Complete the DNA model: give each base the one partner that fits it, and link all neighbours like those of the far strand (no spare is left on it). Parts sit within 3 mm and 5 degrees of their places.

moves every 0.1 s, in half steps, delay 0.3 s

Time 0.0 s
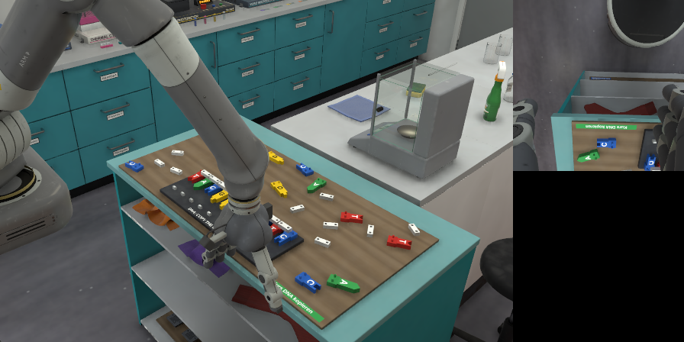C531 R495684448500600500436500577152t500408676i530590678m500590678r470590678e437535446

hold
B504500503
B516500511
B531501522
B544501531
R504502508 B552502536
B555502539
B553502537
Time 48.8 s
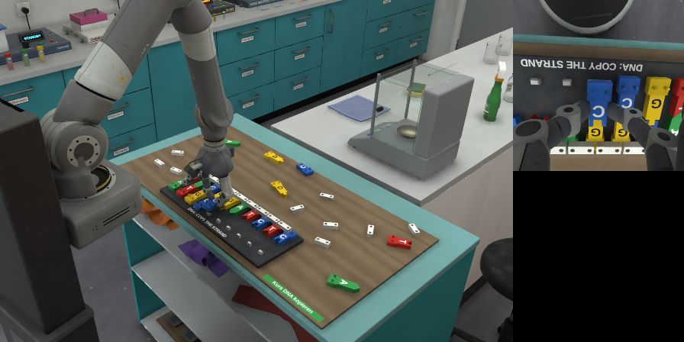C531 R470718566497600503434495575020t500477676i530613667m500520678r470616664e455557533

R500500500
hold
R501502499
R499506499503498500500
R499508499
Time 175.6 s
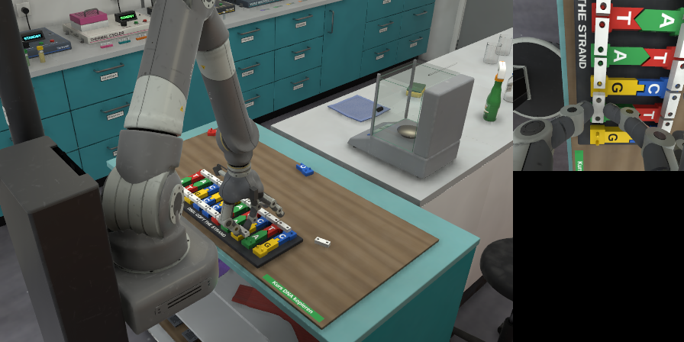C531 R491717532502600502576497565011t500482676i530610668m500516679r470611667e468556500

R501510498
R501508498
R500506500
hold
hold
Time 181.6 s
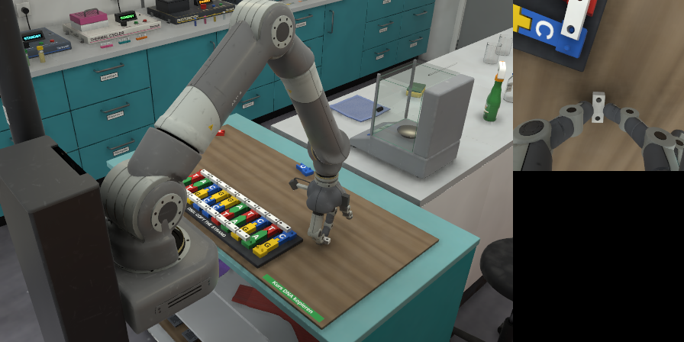C531 R545720533502600503552496585011t500481676i530611667m500516678r470611668e502569495

R410472483500518500500
R391490478499520502500
R385500476499522502500
R382504476499522502500
R393508479497520500500
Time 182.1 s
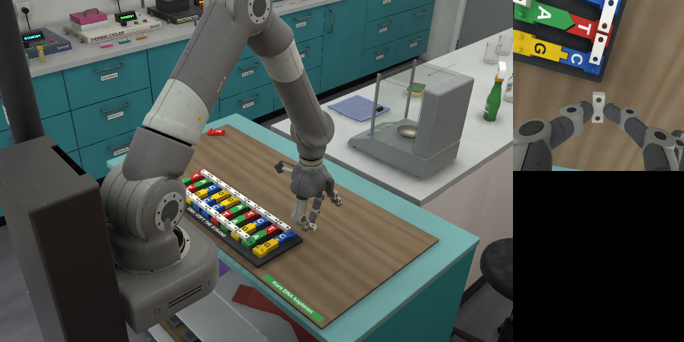C531 R529710530503600504561496579011t500481676i530611667m500516678r470611668e487556491

R413514482497516500500
R441520488499510502500
R470522493500506503500
R488518496
R496512499500500500500
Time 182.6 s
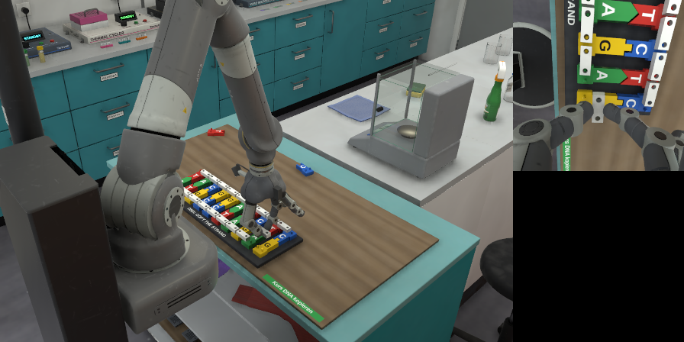C531 R501712524503600502575497566011t500481676i530611667m500516678r470611668e473552494

R500508500
hold
hold
R500498500
hold
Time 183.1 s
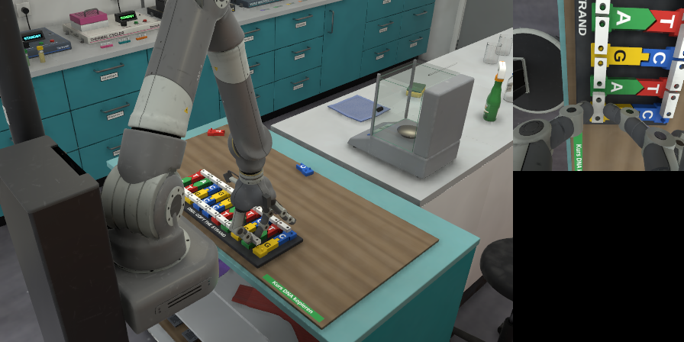C531 R499716523503600502576497565011t500481676i530611667m500516678r470611668e475554496

hold
R500504500
R500506500500498500500
R500508500
R501510498
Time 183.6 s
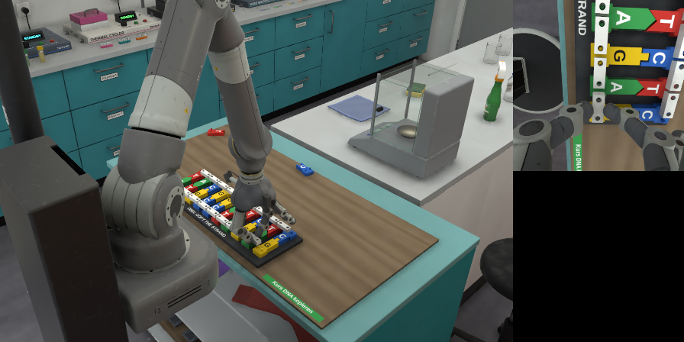C531 R499716523503600502576497565011t500481676i530611667m500516678r470611668e475554496

R501512498
R500510500
R500508500
R500506500
hold
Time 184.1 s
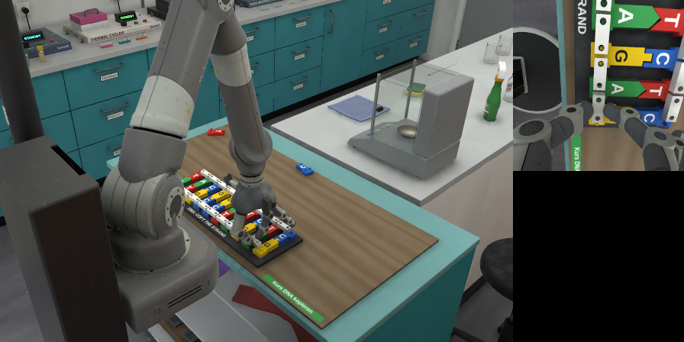C531 R499719523502600502575497566011t500481676i530611667m500516678r470611668e476556497

hold
hold
Rt500501499m500498499r500503498
Rt500501500m500499500r500501500
Rt500498500m500502500
Rt500498500m500502500
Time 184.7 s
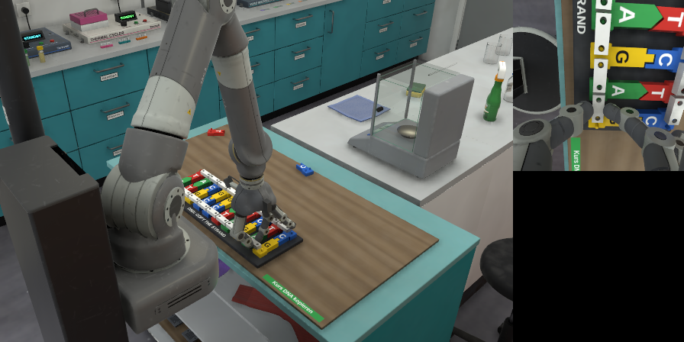C531 R499720523503600502575497566012t500481676i530611667m500516678r470611668e477557498

Rr500498501
Rr500497502
R500498500t500499500i500505496m500502500r500505496
R500494500t500499500i500509493r500511492
R500470500t500498500i500511492m500502500r500513490
R501430498i500509493r500509492
R502396494t500492500m500508500r500505496
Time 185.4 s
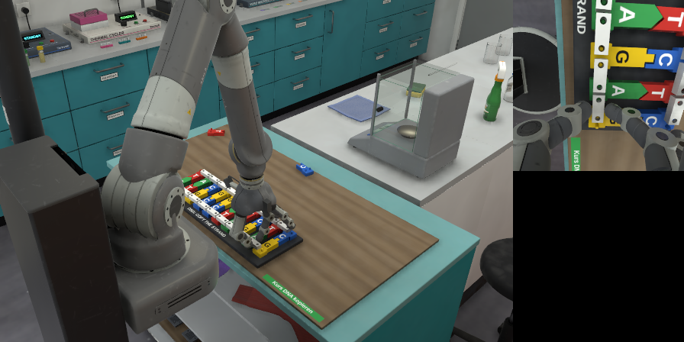C531 R499719523503600502575497566017t500479676i530615665m500519678r470614666e476556498

R508374489t500484500m500516500r500504496
R520382473t500481500i500504496m500519500e449442401
R536408452t500485500i500505496e472458411
R551442436r500505496
R565476421
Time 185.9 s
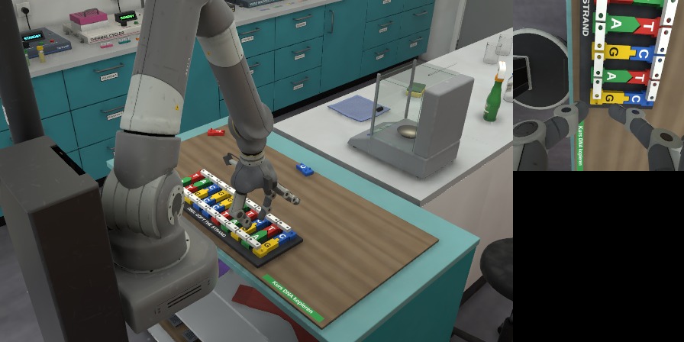C531 R501692520503600503575496566043t500466676i530621661m500533678r470621660e464541476

R568496413i500501499
R568500413r500501499
R559500422
R548500436
R535500457
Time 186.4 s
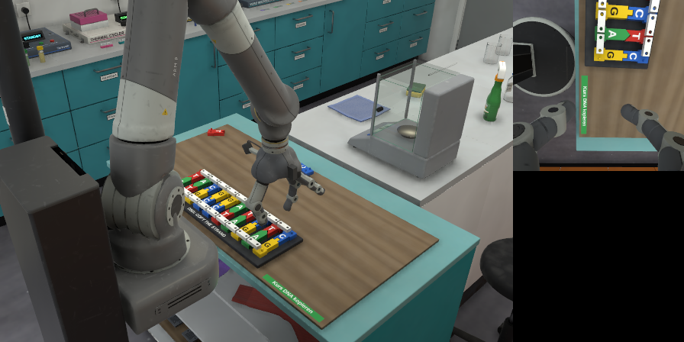C531 R518684499502600503575497566059t500458676i530625657m500540678r470625656e467536463

R520500477
R507500490
R501500498
hold
hold
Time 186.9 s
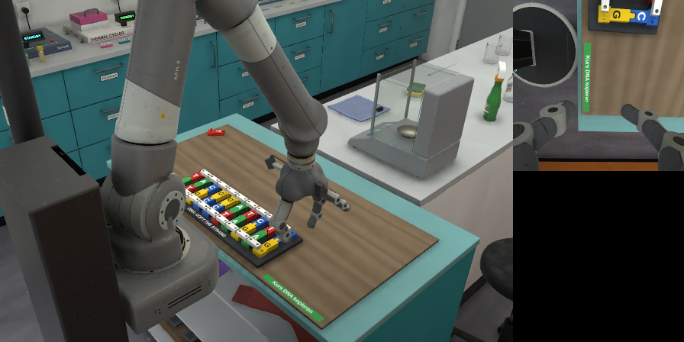C531 R526684488502600502575497566059t500458676i530625657m500540678r470625657e471536460

hold
hold
hold
hold
hold
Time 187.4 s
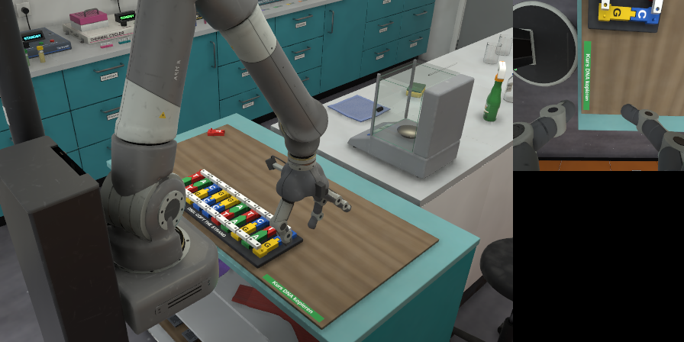C531 R526684488503600502575497566059t500458676i530625657m500540678r470625657e470536461

hold
hold
hold
hold
hold
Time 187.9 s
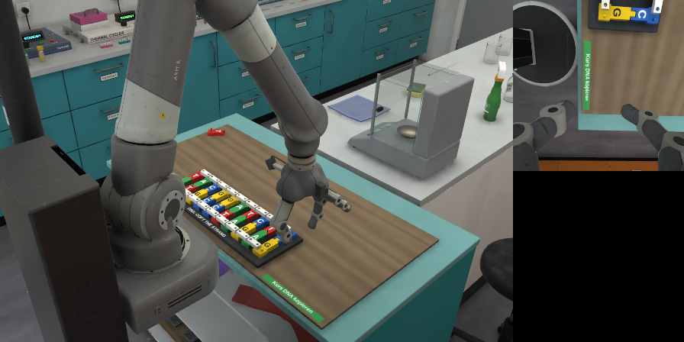C531 R526684488503600502575497566059t500458676i530625657m500540678r470625657e470536461

done
